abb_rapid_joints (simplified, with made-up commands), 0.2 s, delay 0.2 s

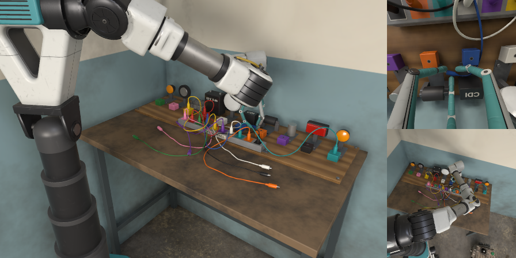R joints 20 57 -24 86 54 -82 -16, 523 -578 29, 11 -7 -99, 90 44 6, 25, tips 0 -19 199, 16 9 199, -16 10 199. Torso joints 458. Base. Camera -655 -488 608, 88 13 -46, 14 -99 -1
MoveAbsJ [20.5,56.7,-24.4,85.6,53.5,-81.9,-16.0], v10, fine, tool0;
g_MoveTo 24.9;
Set_thumb [0.0,-19.2,199.4];
Set_index [15.6,9.4,199.0];
Set_middle [-16.4,9.6,199.3];
Set_torso [457.8];
Set_base [0.0,0.0,0.0];

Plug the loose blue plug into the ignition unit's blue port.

MoveAbsJ [19.4,54.8,-23.0,86.5,48.7,-83.6,-0.5], v40, fine, tool0;
g_MoveTo 26.6;
Set_thumb [0.0,-20.2,199.4];
Set_index [17.6,9.4,200.0];
Set_middle [-17.4,9.6,199.3];
Set_base [-0.2,0.0,0.0];
